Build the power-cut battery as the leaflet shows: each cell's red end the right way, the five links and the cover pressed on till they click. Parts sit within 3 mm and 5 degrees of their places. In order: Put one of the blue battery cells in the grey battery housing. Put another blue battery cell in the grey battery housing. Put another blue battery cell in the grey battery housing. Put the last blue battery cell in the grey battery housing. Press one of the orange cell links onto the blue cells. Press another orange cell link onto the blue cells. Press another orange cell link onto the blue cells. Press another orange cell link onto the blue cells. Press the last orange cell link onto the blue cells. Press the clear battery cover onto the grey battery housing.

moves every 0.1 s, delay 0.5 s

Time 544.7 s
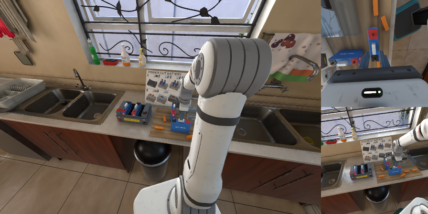C541 R534630381500600500483500401030e528519304

R499518502
R500522501
R500518500
hold
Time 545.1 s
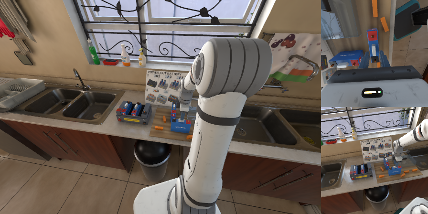C541 R534630381500600500483500401030e528519304

hold
hold
R500500500500500501470
hold
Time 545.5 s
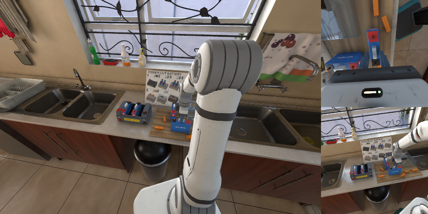C541 R534638382500600500484500401030e529521310

R500500500500500500500
hold
hold
hold
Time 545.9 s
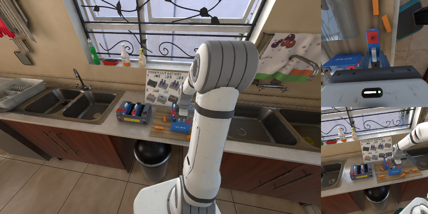C541 R534639382500600500484500401030e529521310

hold
hold
hold
hold
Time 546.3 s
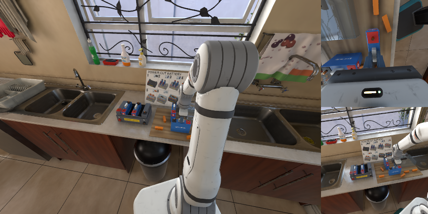C541 R534639382500600500484500401012e529521310

R499500500
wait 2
R499490501
R497477502
R489459505
R479446508500499500500
R465447514501494500500
R454457519501487500500
R446469522501477500500
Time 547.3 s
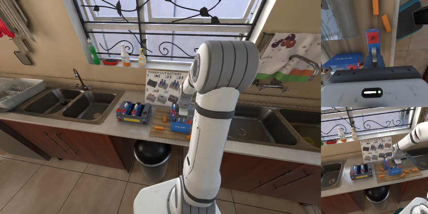C541 R533635382500600500484500401012e528520307

R443476524500469500500
R441481524500463500500
R440483525500459501500
R440484525501457501500
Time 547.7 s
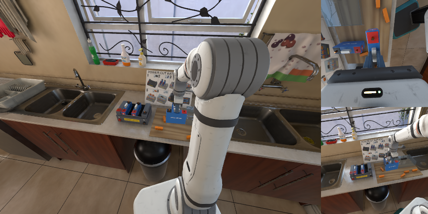C541 R520616387500600500493500400012e525519303

R440484524501457501500
R440484524501458500500
R440485524500460500500
R440487525500464500500
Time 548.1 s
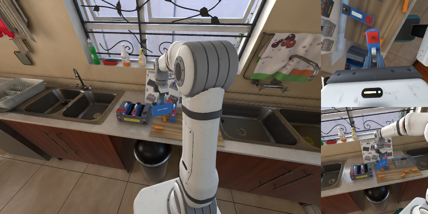C541 R495608398500600499544499410012e517522312

R441492524501470501500
R447505521501480501500
R456518517501491500500
R473523511
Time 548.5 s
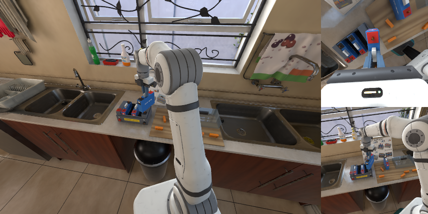C541 R469602408501600499588499453012e506530324

R489520504500500500500
R499510500
hold
hold
